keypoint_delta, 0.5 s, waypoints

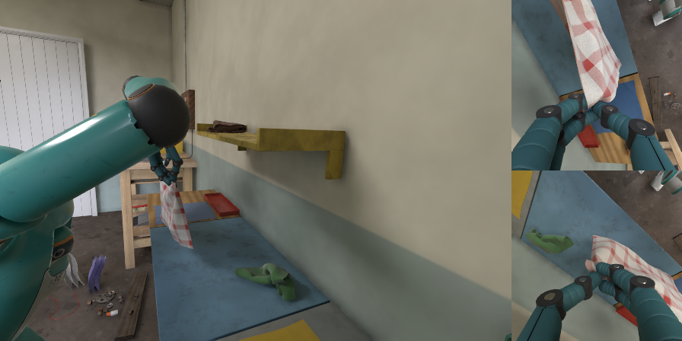R -224 154 670, 29 95 12, -89 22 40, 0, tips 0 -2 144, 12 7 149, -12 10 144. L -335 152 912, 28 95 12, -96 28 4, 0, tips 0 2 145, 12 -8 148, -12 -3 146. Base. Camera 427, 1 18 98, 100 -4 0

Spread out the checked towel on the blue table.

R526526511562459529565467531t500510494i500484492m500499500 L525526515568469530563458529t500486493i500514493m500507497
